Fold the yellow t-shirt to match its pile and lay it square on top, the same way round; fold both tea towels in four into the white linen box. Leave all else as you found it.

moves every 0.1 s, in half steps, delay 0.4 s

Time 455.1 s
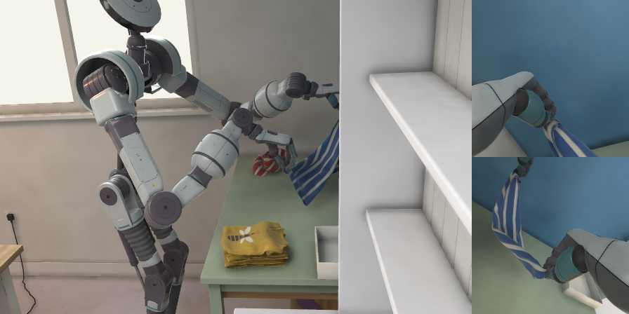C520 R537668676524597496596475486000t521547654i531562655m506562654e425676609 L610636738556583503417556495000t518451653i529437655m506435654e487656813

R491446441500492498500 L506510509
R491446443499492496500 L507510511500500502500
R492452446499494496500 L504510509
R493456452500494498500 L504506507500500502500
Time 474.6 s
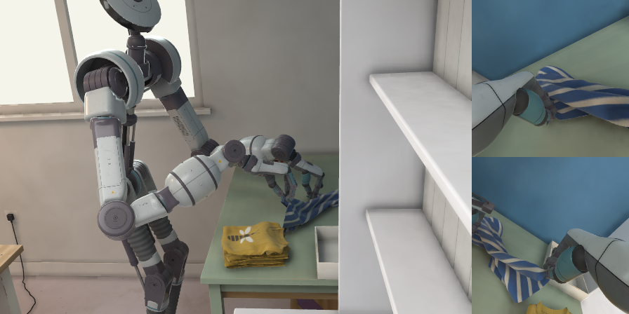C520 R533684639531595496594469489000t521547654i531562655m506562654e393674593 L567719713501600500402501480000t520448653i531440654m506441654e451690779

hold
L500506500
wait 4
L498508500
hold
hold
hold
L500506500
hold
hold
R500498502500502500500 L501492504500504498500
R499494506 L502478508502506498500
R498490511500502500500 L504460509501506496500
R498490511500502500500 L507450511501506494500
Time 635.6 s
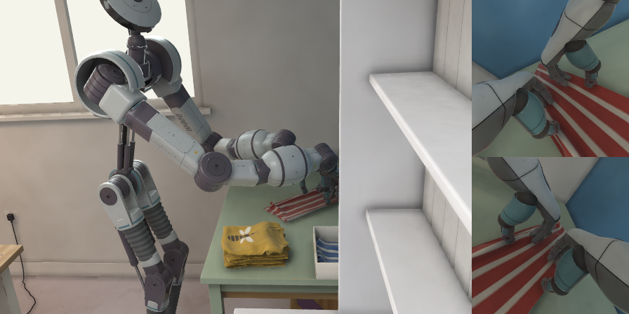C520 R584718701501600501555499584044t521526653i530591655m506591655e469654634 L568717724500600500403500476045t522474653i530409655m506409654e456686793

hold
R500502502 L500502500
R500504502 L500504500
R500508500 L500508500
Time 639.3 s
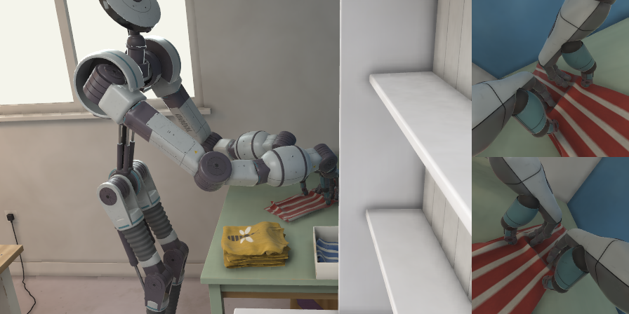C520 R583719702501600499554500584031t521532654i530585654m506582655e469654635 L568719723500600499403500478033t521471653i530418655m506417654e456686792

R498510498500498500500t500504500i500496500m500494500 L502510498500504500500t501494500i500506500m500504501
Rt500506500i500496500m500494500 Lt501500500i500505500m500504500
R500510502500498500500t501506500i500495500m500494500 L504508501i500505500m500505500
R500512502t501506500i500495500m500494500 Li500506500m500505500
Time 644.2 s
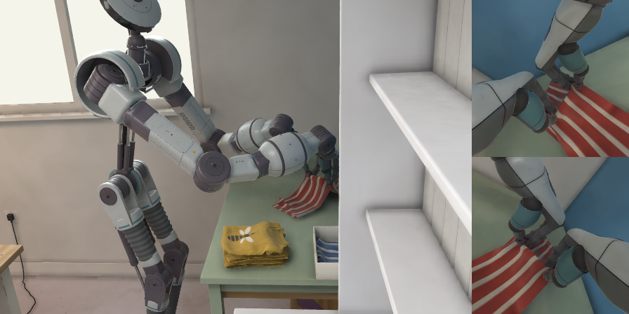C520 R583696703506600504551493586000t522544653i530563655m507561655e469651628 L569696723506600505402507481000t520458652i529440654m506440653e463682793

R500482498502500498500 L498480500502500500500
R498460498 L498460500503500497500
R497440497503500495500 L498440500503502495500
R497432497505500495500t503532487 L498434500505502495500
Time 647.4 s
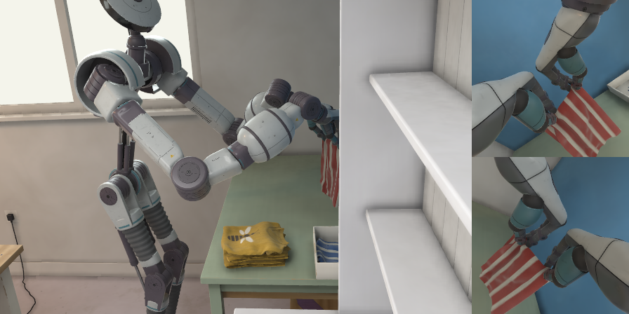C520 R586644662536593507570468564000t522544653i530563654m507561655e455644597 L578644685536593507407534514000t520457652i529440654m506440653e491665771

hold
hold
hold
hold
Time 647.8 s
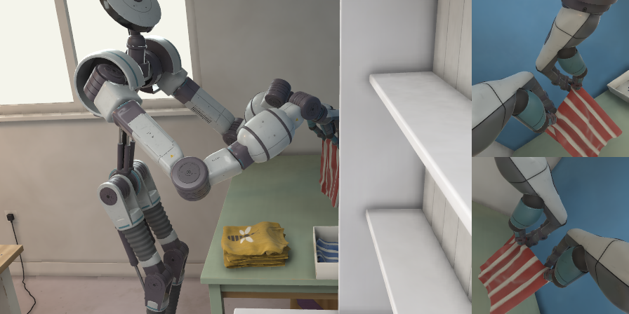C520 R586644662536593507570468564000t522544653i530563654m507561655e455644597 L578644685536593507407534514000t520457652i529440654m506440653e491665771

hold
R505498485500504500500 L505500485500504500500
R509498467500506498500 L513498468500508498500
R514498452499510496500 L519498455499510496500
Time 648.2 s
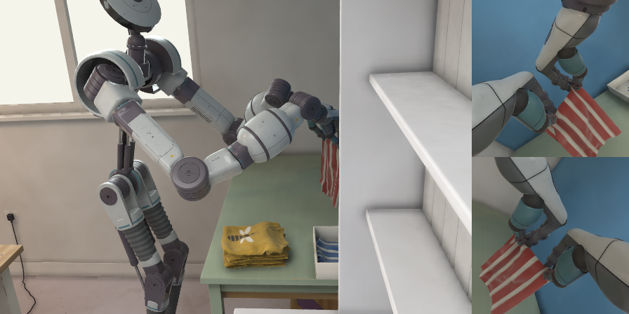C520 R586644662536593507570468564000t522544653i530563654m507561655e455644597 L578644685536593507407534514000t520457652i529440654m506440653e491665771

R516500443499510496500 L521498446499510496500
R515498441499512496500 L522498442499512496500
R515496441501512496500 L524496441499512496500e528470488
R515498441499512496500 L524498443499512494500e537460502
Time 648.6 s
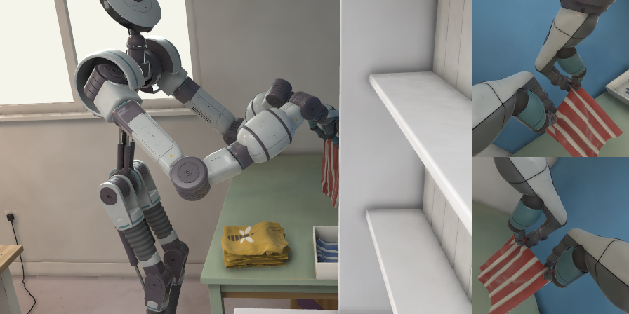C520 R588644658537593506571468562000t522544653i530563654m507561655e454643595 L580644681537593506408535517000t520457652i529440654m506440653e492664768

R515500441499512496500 L525498445499512494500e529468493
R515500441499512494500 L524500443497512497500e516482478
R513500440499512494500 L521498440497512497500
R513496438499512494500 L521496440499514494500
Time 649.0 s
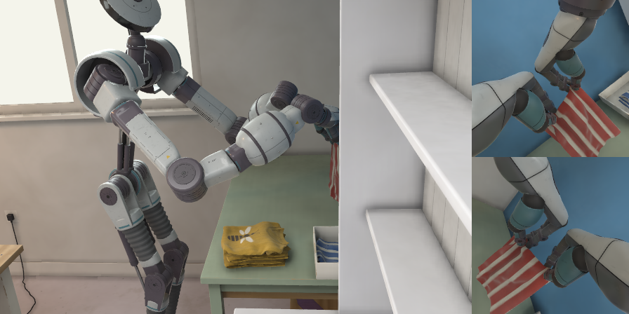C520 R591643645539592503575466556000t522544653i530563654m507561655e452643592 L585643668539592503410537524000t520457652i529440654m506440653e497658764

R513498440499512496500 L519500440499514494500
R513498442499512496500 L522500442497512495500
R512500442499512496500 L522500442497512497500t504472490
R509500441499512496500 L517498441499512496500
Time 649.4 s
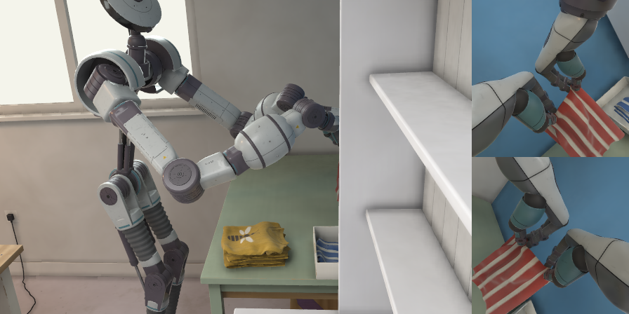C520 R594643632542591499579464550000t522544653i530563654m507561655e449642589 L590643656542591499414540531000t520457652i529440654m506440653e500655758

R507500439499512494500 L515500441499512494500
R504500438499512494500 L513500438497512495500t505472489e509482469
R504502438499512496500 L513500438497512497500m501509495
R505500439499512496500 L513500438499512496500
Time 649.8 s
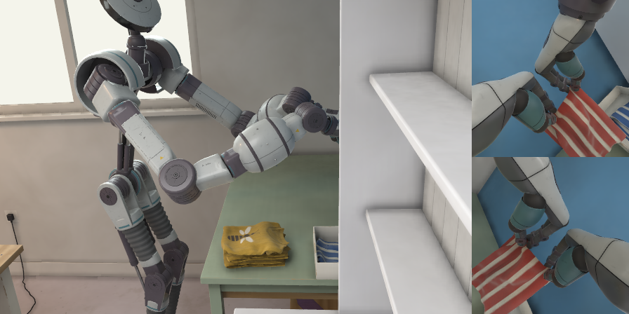C520 R597643619544589495582462543000t522544653i530563654m507561655e447642587 L594643643544590495418543539000t520457652i529440654m506440653e502651750

R505500441499512496500 L513500440499512496500
R505502439499512496500 L513502440499512494500
R507502439499512496500 L515500439497512495500
R507500439499512496500 L515500439497512497500
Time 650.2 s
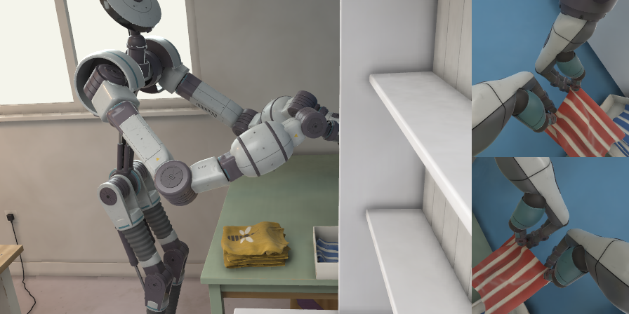C520 R598643606547588491584459536000t522544653i530563654m507561655e445642585 L597643630546588491423545545000t520457652i529439654m507440653e504647743

R511502440499512494500 L519502440499514496500
R518504445498514492500 L524502441498514492500e514462472
R524510452498512492500 L529510448498514490500e524452488
R527526467497506488500 L530526462497508486500e522458497
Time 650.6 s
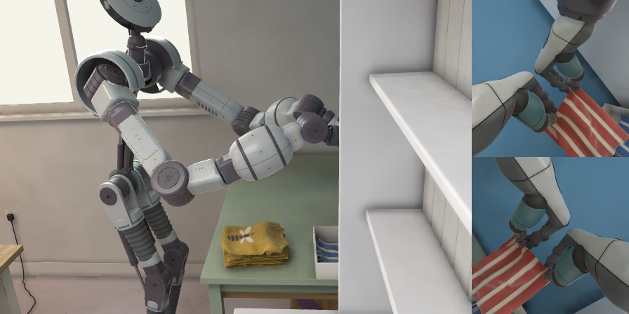C520 R599643593548587486586457529000t522544653i530563654m507561655e443641583 L600643617548587487428547551000t520457652i529439654m507440654e504642734

R530542479496502484500 L532542478496502484500e509480496
R536550488496500482500 L538548485496498482500e505488493
R545538490498498480500 L544540488496498482500e507478486
R550520493498498482500 L549522491496498484500e508466480
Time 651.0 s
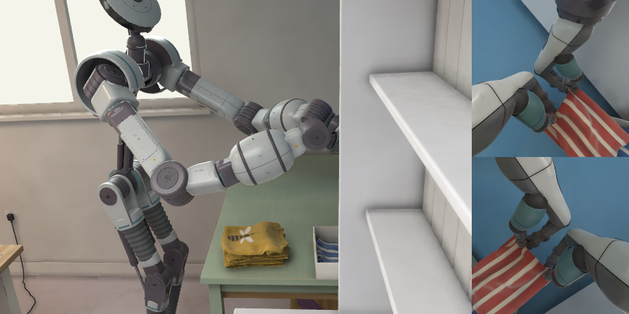C520 R603644582551584482585453522000t522544653i530563654m507561655e444641584 L605645605551584482436551557000t520457652i529439654m507440654e508633730

R548512493497498486500 L550510493497500486500e504464474
R541510499498498490500 L540508495498500490500e503472475
R530504497 L530506497498498492500e501480479
R516500498499500496500 L516502498e500490490
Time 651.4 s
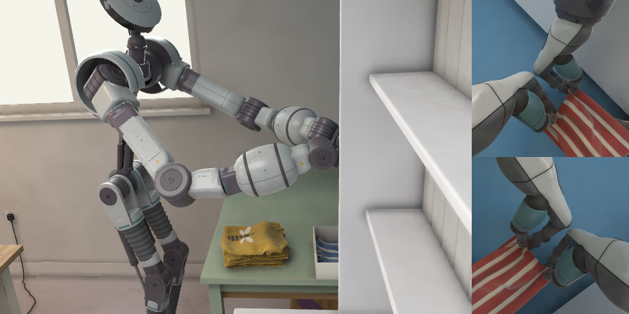C520 R612653578561577481579443523000t522544653i530563654m507561655e447643588 L614653602561577481442560555000t520457652i529439654m507440654e509629727

L506498501500500498500e500496498
hold
hold
hold
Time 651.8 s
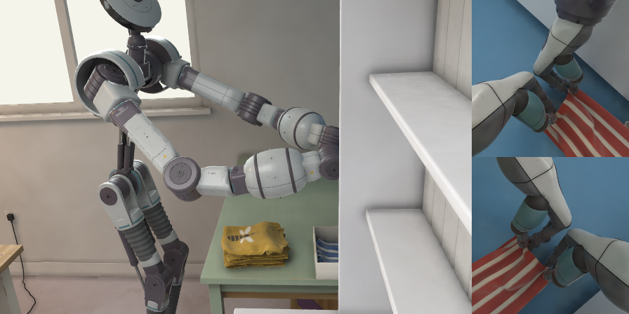C520 R619654578565573480576439525000t522544653i530563654m507561655e452640591 L622654601566573481445564554000t520457652i529439654m507440654e509624722

hold
R502500500 L500502500
hold
R500500500
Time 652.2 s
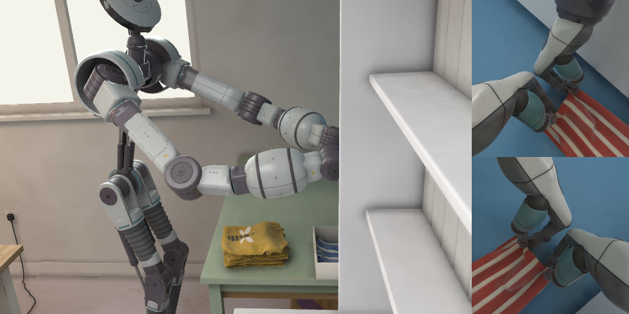C520 R620654578566572480575439525000t522544653i530563654m507561655e452641591 L622654601566572480446564554000t520457652i529439654m507440654e509624722

hold
hold
hold
hold
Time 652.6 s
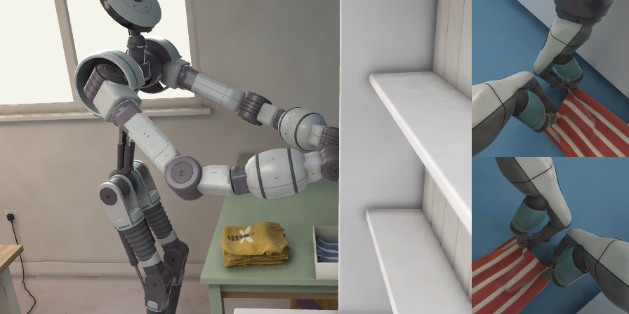C520 R620654577566573480575439525000t522544653i530563654m507561655e453640591 L622654601566572480446564554000t520457652i529439654m507440654e509624722

hold
hold
hold
hold
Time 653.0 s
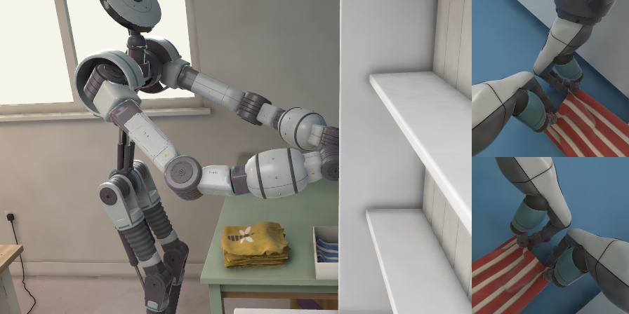C520 R620654577566573480575439525000t522544653i530563654m507561655e452640591 L622654601566572480446564554000t520457652i529439654m507440654e509624722

hold
R500512502 L504512501
R500526502502498500500 L505524503e499496494
R497538503502498502500 L498536502500500502500e502494502
R490534502500500502500 L490532502501500504500e508494508
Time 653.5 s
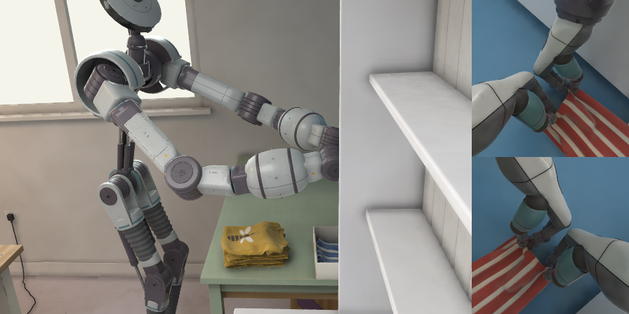C520 R620654577566573480575439525000t522544653i530563654m507561655e452640591 L622654601566572480446564554000t520457652i529439654m507440654e509624722

R475532506501500504500 L477532505501500506500e511498522
R464526506501500506500 L465526508501500506500e513498532
R462520504501502506500 L461520507501502506500e511502532
R462522506501502506500 L460522505502502508500e504510528
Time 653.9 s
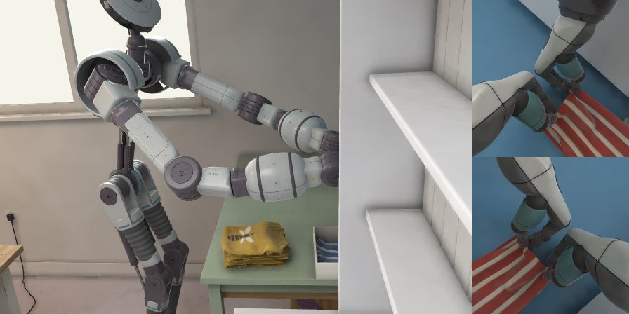C520 R619660578565573481575439525000t522544653i530563654m507561655e452642591 L622660601565573481445563554000t520457652i529439654m507440654e510623722

R462530506502500508500 L462532506502502510500e501518524
R464530504500500508500 L466530506502500508500e501516522
R466526504502502508500 L466526506500500508500
R464530506502502508500 L464526504500502508500
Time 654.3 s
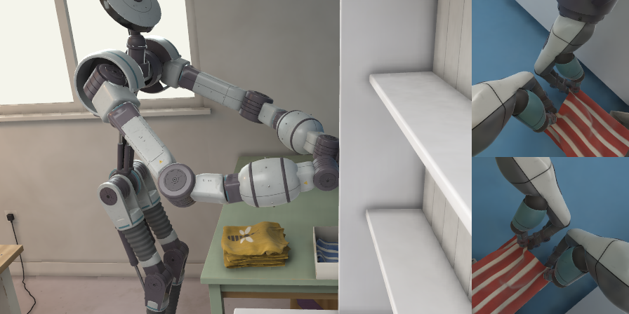C520 R611666579562576481578442524000t522544653i530563654m507561655e445647590 L615666603562576481442561555000t520457652i529439654m507440654e511625729

R464526506500500508500 L464526506502502508500
R464526506500500508500 L464528506502502508500
R466528504502502508500 L464530504502502508500
R466532506502502508500 L466530504502500508500
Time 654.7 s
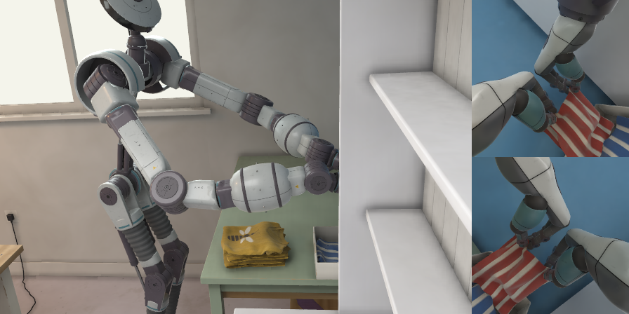C520 R604672581558580482581446523000t522544653i530563654m507561655e438652589 L607672604557580481439557555000t520457652i529439654m507440654e511628733

R466528506502500508500 L466526506502500508500e501508514
R464528506502500508500 L464528506502502508500
R464528504500502508500 L467528507502502508500
R466528506500502508500 L466530506500502510500
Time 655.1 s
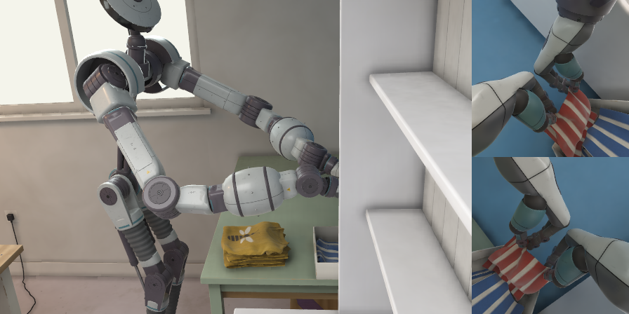C520 R596678582553583481584451522000t522544653i530563654m507561655e432656588 L599678605553583481437553557000t520457652i529439654m507440654e511632737

R466528506502500508500 L466526504500500510500
R468530503502500510500 L466528506502500508500
R466530504502502510500 L466530506502502508500
R466528506502502508500 L466530506502502510500e499508513
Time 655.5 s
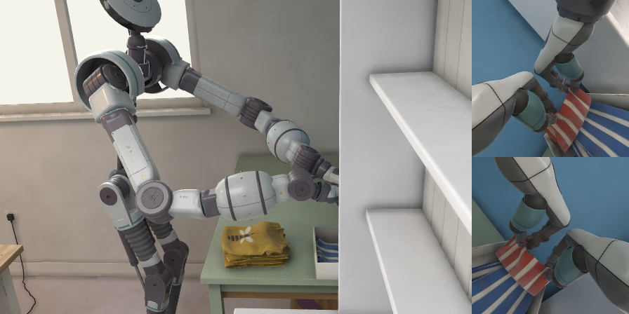C520 R588684583548586481587455521000t522544653i530563654m507561655e427658587 L592684606548586481435549558000t520457652i529439654m507440653e510635740

R466530506500502508500 L466528506502502510500e498506511
R466530506500500510500 L466528504502502510500e496508509
R466530504502500510500 L466530504502502508500e494512508
R466530504502502510500 L466530504500500510500e496512509
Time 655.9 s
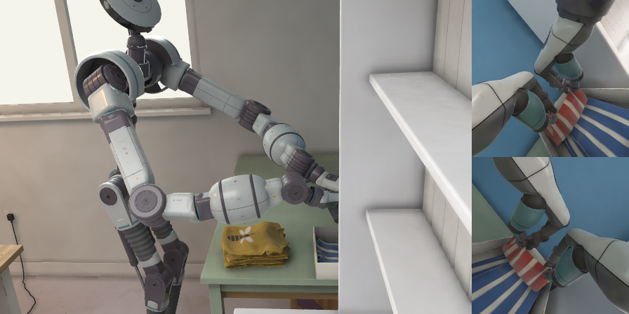C520 R581690584543589482590460520000t522544653i530563654m507561655e421661587 L585691608542589482432544558000t520457652i529439654m507440653e509638743

R466530506502502510500 L464530504500500510500e496512509
R468528505500502510500 L468528505502502510500
R470526503500500510500 L470524505502502510500
R472524504502500510500 L474524504502502510500
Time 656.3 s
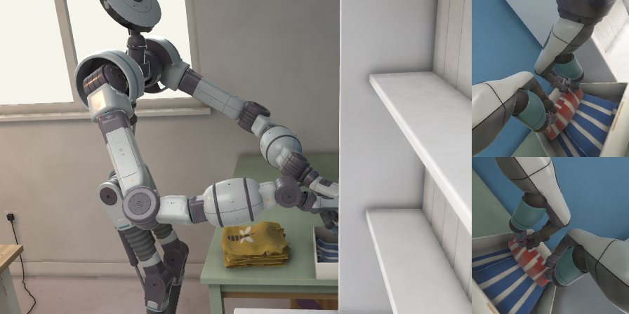C520 R574697585537591483592466519000t522544653i530563654m507561655e416662586 L577697608536591482430540559000t520457652i529439654m507440653e508640745

R478520501502502508500 L478520503502502510500
R484516502501502506500 L482514502
R490508500 L490508502501500504500
R496504501500500502500
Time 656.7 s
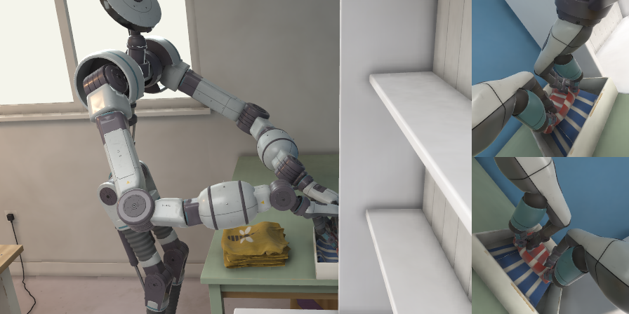C520 R567703586530594483594473518000t522544653i530563654m507561655e413663585 L570702609530594483428534561000t520457652i529439654m507440653e507642746

hold
hold
hold
hold
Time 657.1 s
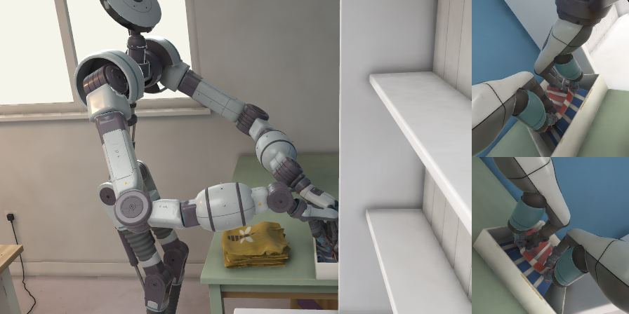C520 R564705586528595484595475517000t522544653i530563654m507561655e411663585 L568705610527595483427531561000t520457652i529439654m507440653e507643746

R498498500499500506500 L498500500499500504500
R496500501500502510500 L496502499500502508500
R496500501501502512500 L496502501501502512500
R496504501501502514500 L494504501501502514500
R498500500501502512500 L494502501501502512500
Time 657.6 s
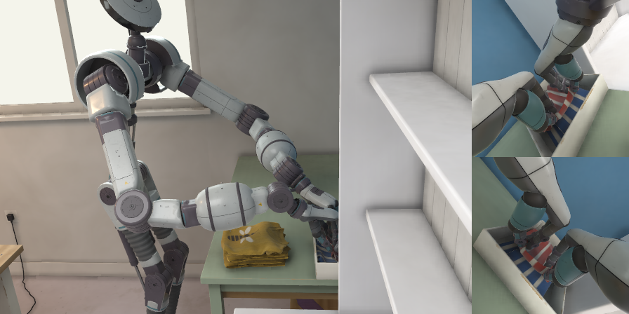C520 R564705586527595484595476517000t522544653i530563654m507561655e412663585 L568705610527595483427531561000t520457652i529439654m507440653e507643746

R498500500500502510500 L496500499500502510500
hold
hold
hold
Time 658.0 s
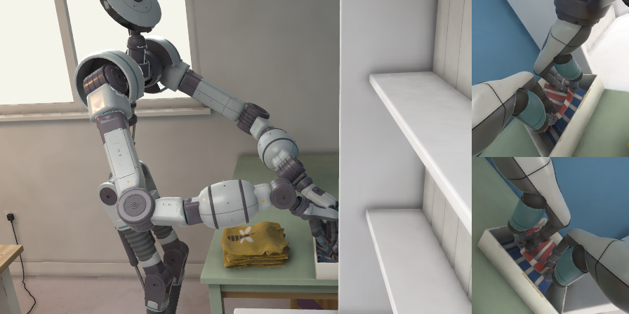C520 R563705586518597484597484516000t522544653i530563654m507561655e415661584 L566705610518597483425525562000t520457652i529439654m507440653e508641746

hold
L500500500
R500498500
hold
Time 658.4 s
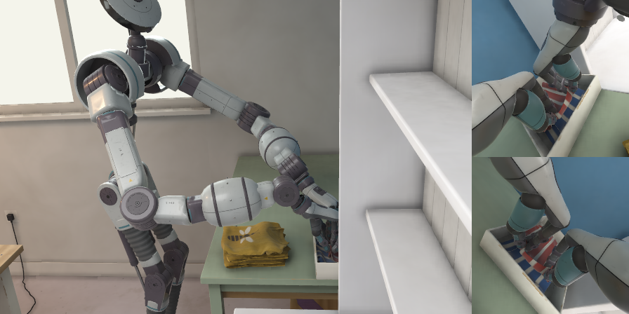C520 R563705587515598484598487515000t522544653i530563654m507561655e416661584 L566705610515597483425522562000t520457652i529439654m507440653e508641746

hold
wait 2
R500500498t503531488i498482492 L498498502502500500500t504473490i499519491m499508496
R497500497t502520492i499492495m499498497 Lt503482494i500509496m499500498
Rt500502498i501508499m499513500 Lt502499499i500490501m499487501
